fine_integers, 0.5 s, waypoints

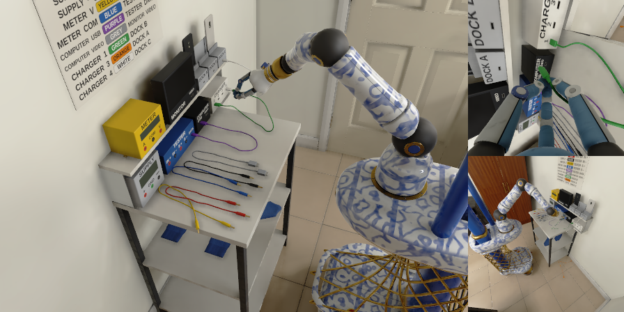R 667 -208 957, 78 10 -61, -61 31 -73, 0, tips 0 -5 149, 7 4 149, -4 4 149. Base. Camera 180 912 1749, 31 -67 -67, -92 -38 -4
66703,-20824,95667,-13851,18229,-5582,0,0,-537,14921,660,392,14904,-438,444,14893,0,0,0

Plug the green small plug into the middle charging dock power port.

63135,-19297,93167,-7043,21627,-4922,1158,0,1157,13982,-1188,-678,13652,1406,-767,13617,-1,0,0
